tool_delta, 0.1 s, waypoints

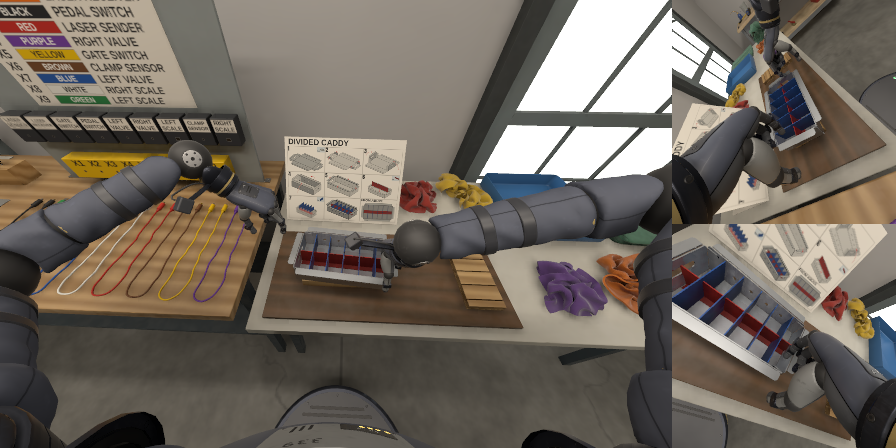R 122 498 285, -3 98 -20, 12 21 97, 40, tips 15 9 124, 15 84 125, 6 44 74, -10 40 66, -22 39 60. L -173 430 374, 3 100 2, -100 3 2, 40, tips 15 -9 124, 15 -84 125, 7 -44 75, -10 -40 66, -22 -39 60. Base. Camera 1393, 0 74 68, 100 0 0

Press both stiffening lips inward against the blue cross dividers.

R500501506502500499499t500500500i501499500m500501500r499500500l500500499 L498509499498502507499t500499500i500500500m500500500r500500500l500500499 B500500500
